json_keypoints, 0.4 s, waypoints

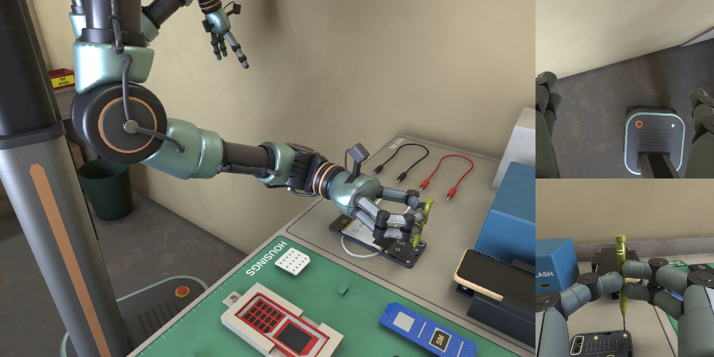R 330 -527 87, 21 -98 -1, -98 -21 2, 0, tips 0 -10 130, 12 6 131, -12 6 131. L 441 243 160, 37 0 -93, 0 -100 0, 126, tips 0 75 145, 12 -74 147, -12 -74 147. Base. Camera -75 -741 398, 47 72 -51, 84 -55 0
{"right": {"points": [304.3, -409.4, 87.4, 339.8, -524.4, 86.5, 320.3, -528.7, 86.9], "thumb": [0.0, -10.1, 130.0], "index": [11.5, 6.1, 131.1], "middle": [-11.5, 5.7, 131.1]}, "left": {"points": [396.7, 242.2, 271.2, 441.1, 169.5, 159.5, 441.1, 315.6, 159.9], "thumb": [0.0, 75.1, 145.4], "index": [11.5, -74.1, 146.5], "middle": [-11.5, -74.1, 146.5]}, "base": [0.0, 0.0, 0.000]}

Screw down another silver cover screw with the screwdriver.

{"right": {"points": [230.8, -464.3, 88.5, 338.9, -517.4, 88.5, 328.6, -534.5, 89.0], "thumb": [0.0, 5.8, 121.9], "index": [11.5, -11.8, 116.3], "middle": [-11.5, -13.3, 112.1]}, "left": {"points": [394.9, 241.6, 272.1, 439.5, 169.0, 160.4, 439.5, 315.1, 160.9]}, "base": [0.0, 0.1, 0.000]}
